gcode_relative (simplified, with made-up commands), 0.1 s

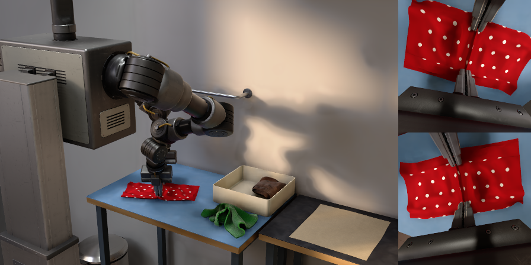R 421 -16 829, 28 17 -94, 51 -86 0, 2. L 513 36 829, -15 -10 -98, -51 86 -1, 2. Base. Camera -900 -1088 1640, 79 53 -32, 55 -83 -1

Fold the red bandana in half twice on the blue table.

T1 G91 G1 X-1.3 Y-0.3 Z17.8 A0.6 B-1.1 C0.7 S2.9
T2 G91 G1 X-3.2 Y0.7 Z19.4 A-0.7 B0.7 C0.7 S3.1
